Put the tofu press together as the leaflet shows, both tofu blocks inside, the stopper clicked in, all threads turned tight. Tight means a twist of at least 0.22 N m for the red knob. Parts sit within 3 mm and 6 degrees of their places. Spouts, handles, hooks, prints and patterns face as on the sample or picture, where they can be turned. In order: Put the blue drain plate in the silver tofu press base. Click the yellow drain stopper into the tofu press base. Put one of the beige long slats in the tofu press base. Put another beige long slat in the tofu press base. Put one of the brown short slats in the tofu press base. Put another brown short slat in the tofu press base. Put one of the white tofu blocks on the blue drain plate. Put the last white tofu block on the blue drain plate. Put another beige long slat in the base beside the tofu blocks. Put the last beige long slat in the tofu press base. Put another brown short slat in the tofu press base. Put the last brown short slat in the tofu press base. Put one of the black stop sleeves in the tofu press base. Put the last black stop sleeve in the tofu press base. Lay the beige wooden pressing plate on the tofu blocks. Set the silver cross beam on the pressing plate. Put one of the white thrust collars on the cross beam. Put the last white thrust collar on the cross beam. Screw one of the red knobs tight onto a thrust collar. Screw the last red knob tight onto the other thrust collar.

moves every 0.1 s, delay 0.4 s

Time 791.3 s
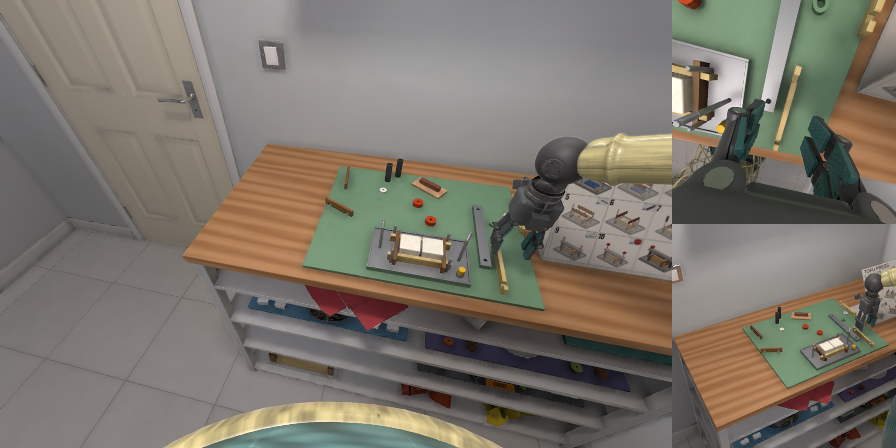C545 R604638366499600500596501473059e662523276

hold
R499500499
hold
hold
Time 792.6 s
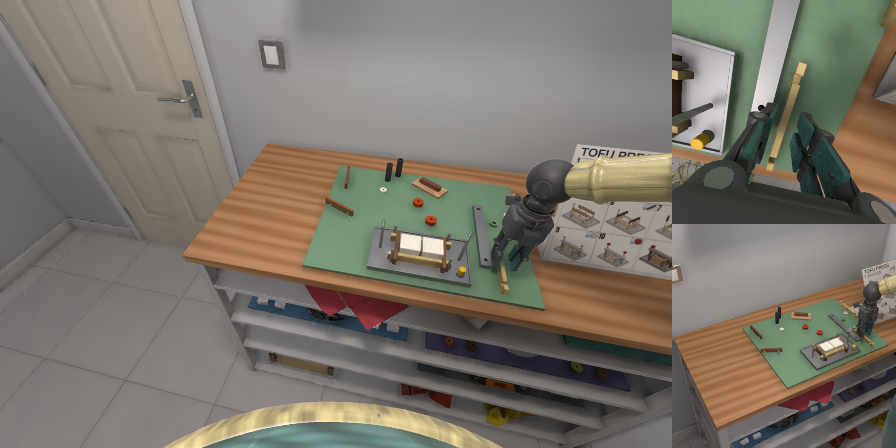C545 R604648366500600501597501474030e661527281

hold
R500500500500500500470
hold
hold
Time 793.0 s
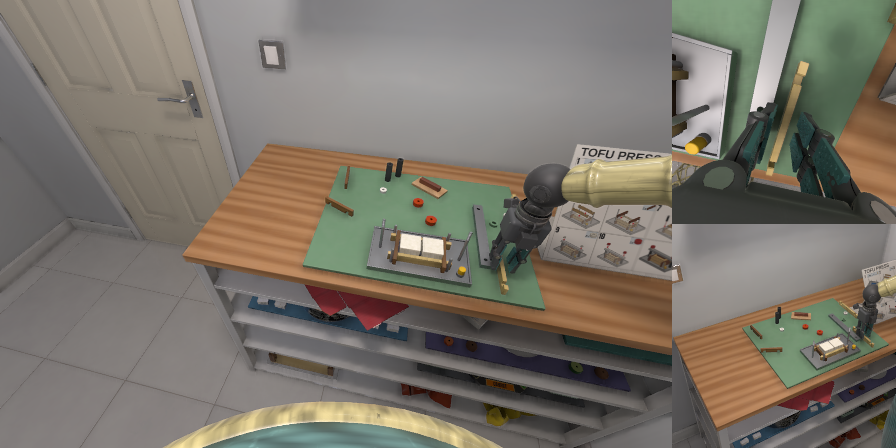C545 R604650366500600501597501474030e661527282

R499499500
hold
hold
R499496499
R499489499
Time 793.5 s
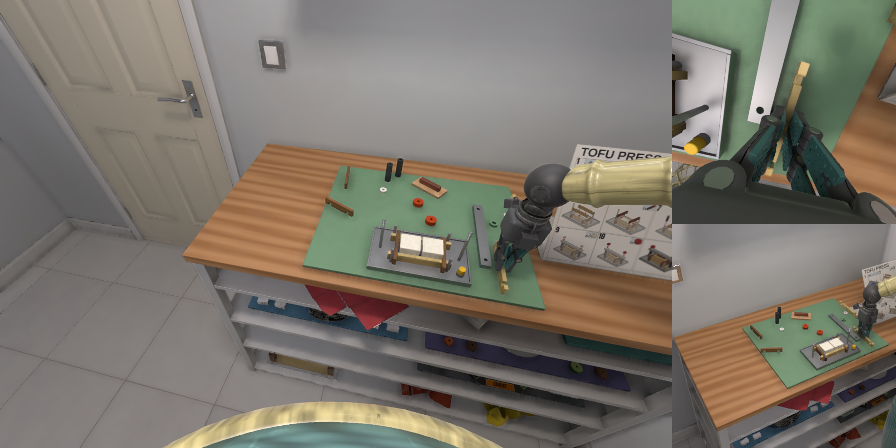C545 R604650366500600501597501474009e661527282

R498478500e502495492
R495467500500501500500e501491489
R488458500500508500500e496483490
R477452500499519500500e488474496
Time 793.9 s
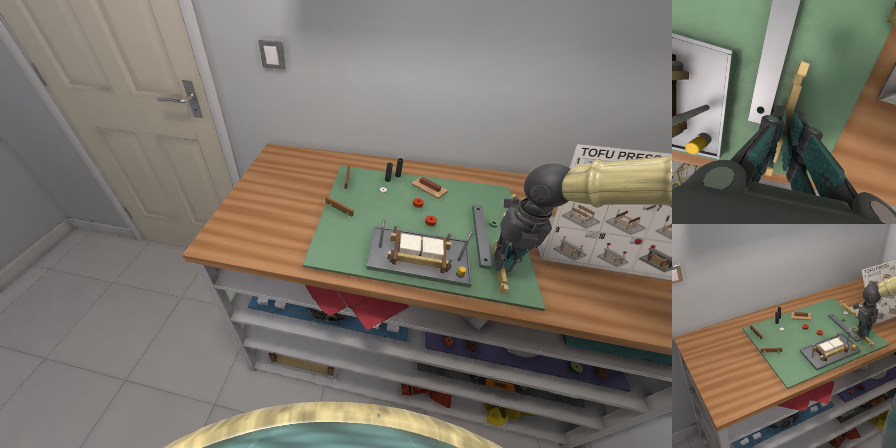C545 R604649366499600501597501474008e661527281

R467453501499528500500e478466505
R460461502499534500500e472463511
R457471502499537500500e468465516
R456478502500538500500e466466517
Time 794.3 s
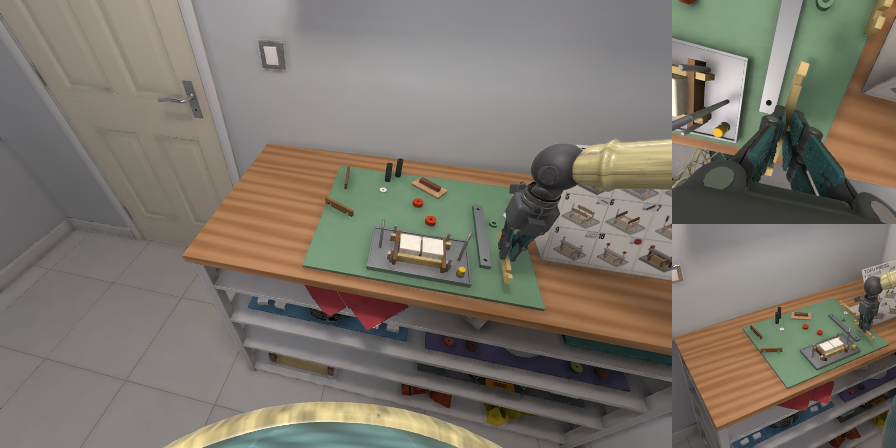C545 R602636366499600501595501469008e661523277

R456483502500538500500
R455487502500537501500
R454495502500537501500
R454506502500536500500e453476525
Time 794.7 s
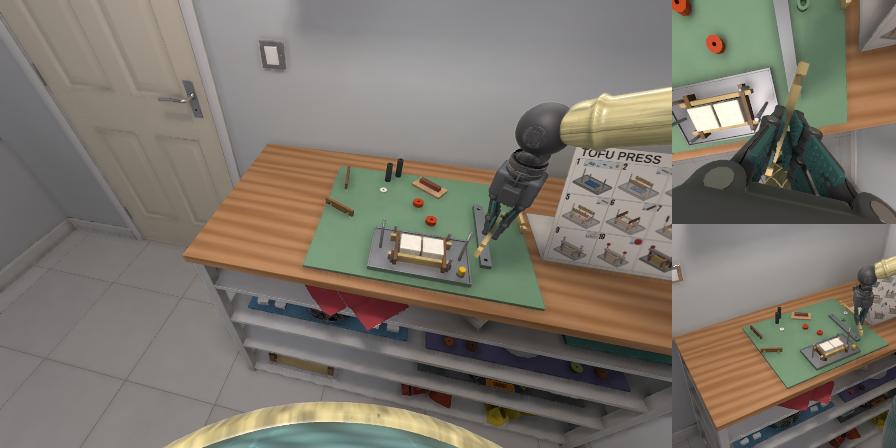C545 R586619368500600500570500429008e650507281

R460520502500533500500
R471533502500528501500
R483537502501519501500
R493534501501510501500
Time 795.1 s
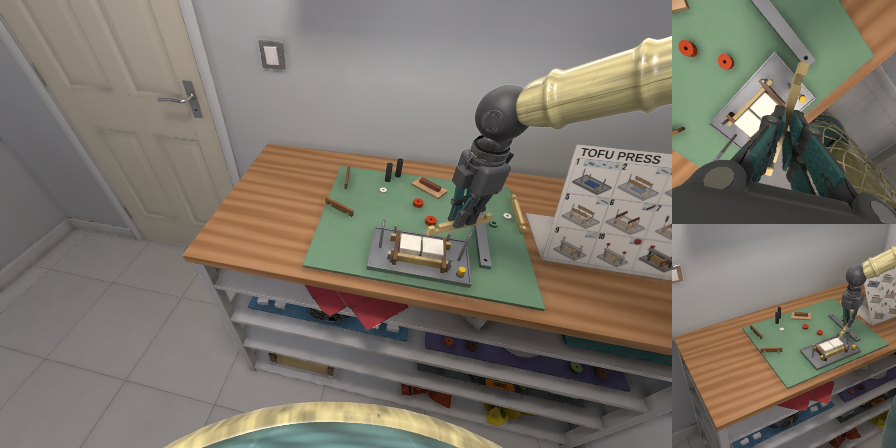C545 R567614369500600500521500402008e632493290

R498525500500504501500
R500516499500501500500e498507510
R500508500
hold
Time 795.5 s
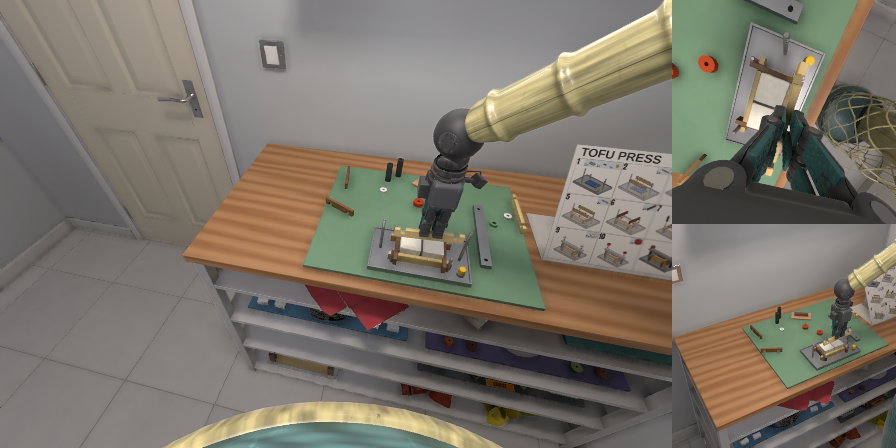C545 R554626370500600499480499402008e614488303

hold
hold
hold
hold
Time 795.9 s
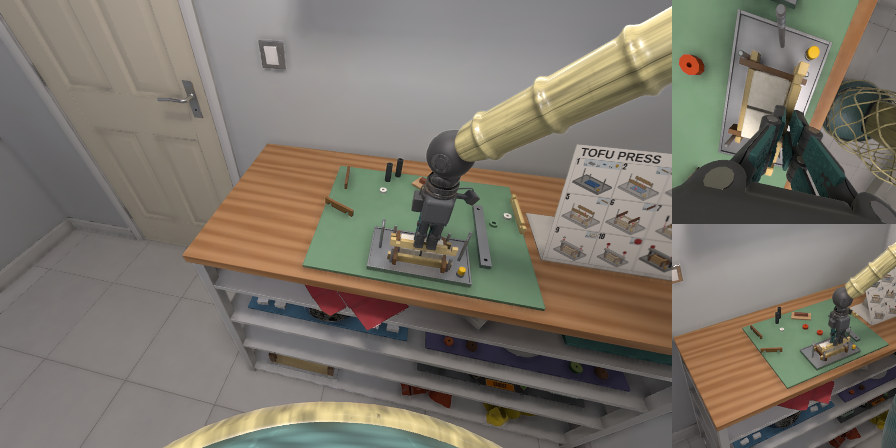C545 R553634370500600499476499403008e611491308

R500502499
R500504499
R500506500
R500509500
R500511499
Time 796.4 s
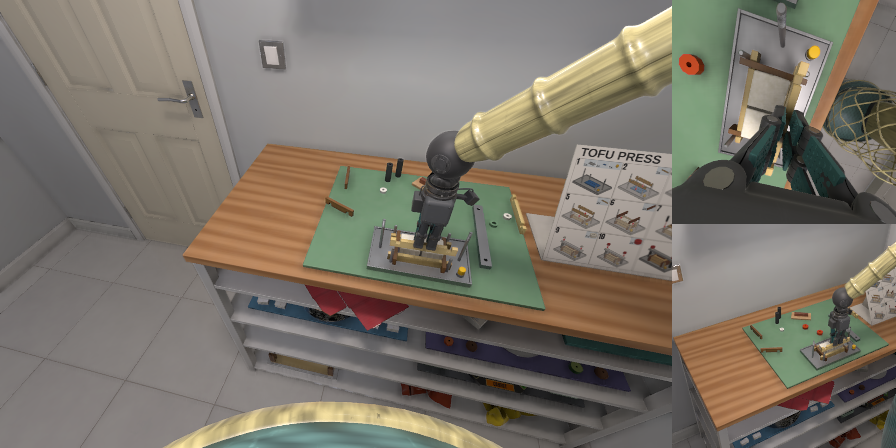C545 R553634370500600500476500403008e611491308

R500512499
R500509499
R499506500
hold
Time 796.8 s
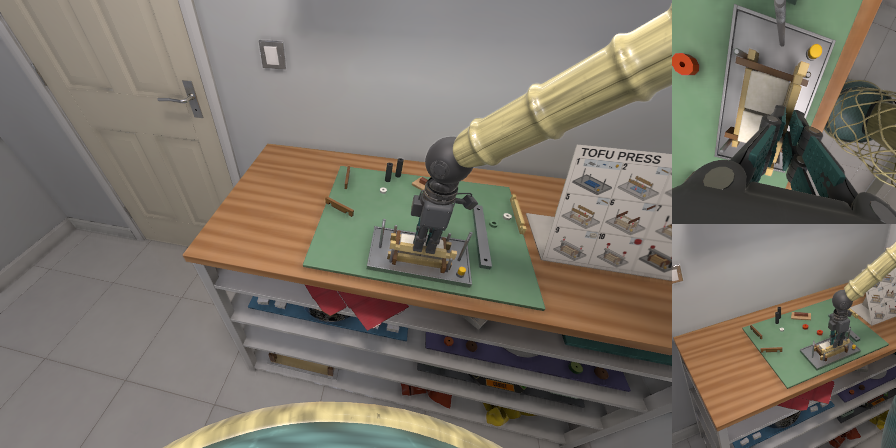C545 R553638370500600499476499403008e610492310

hold
hold
R500500500500500500510
R500500500
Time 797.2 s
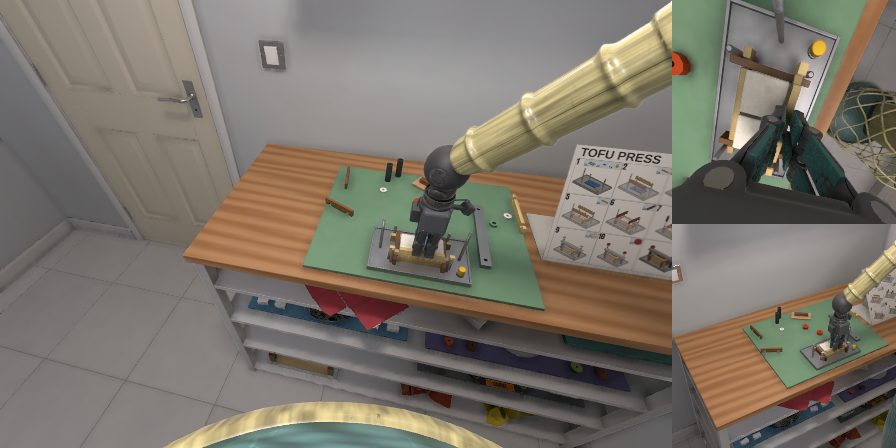C545 R553641369500600499476499403008e609493312

hold
hold
R500496499
R500489500
